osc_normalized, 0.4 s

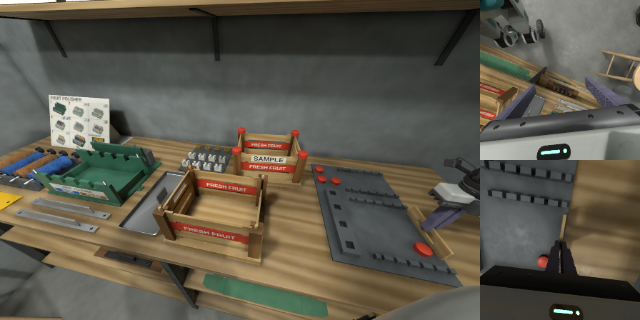R 212 -698 47, 0 0 -100, -53 -85 0, 5. L 381 381 297, 0 0 -100, 0 100 0, 128. Base. Camera 152 -29 526, 75 -27 -60, -34 -94 0

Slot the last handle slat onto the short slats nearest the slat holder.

[0.001, -0.003, 0.130, 0.000, 0.000, 0.000, 1.00, 0.000, 0.000, 0.000, 0.000, 0.000, 0.000, -1.00, 0.000, 0.000, 0.000]
